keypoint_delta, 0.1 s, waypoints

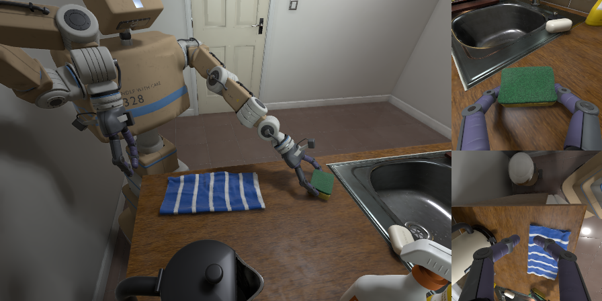R -227 374 399, 16 96 -25, -6 26 96, 22, tips 0 -20 146, 0 19 147. L 303 518 493, 70 61 -37, -47 0 -88, 80, tips 0 52 146, 0 -45 147. Camera 540, 1 63 78, 100 -1 0

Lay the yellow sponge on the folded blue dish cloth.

R500501500501498495501500503t500499500i500501500 L492478486507502515492501487t500497501i500504500
